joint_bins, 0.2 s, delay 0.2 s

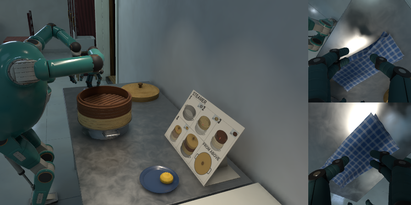R joints 114 18 -77 82 -88 88 52, 430 127 125, 0 0 -100, -80 -60 0, 42, tips 0 -30 145, 12 29 147, -12 29 146. L joints 99 96 -80 141 -87 76 105, 335 272 123, -1 0 -100, 80 60 0, 42, tips 0 30 145, 12 -29 147, -12 -29 147. Torso joints 418. Base. Camera 196 -1496 764, 35 84 -42, 93 -36 6

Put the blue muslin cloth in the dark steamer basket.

133 115 130 99 130 131 73 87 128 128 128 128 128 128 128 128 128 133 110 131 122 130 134 180 85 128 128 128 128 128 128 128 128 128 128 128 128 128
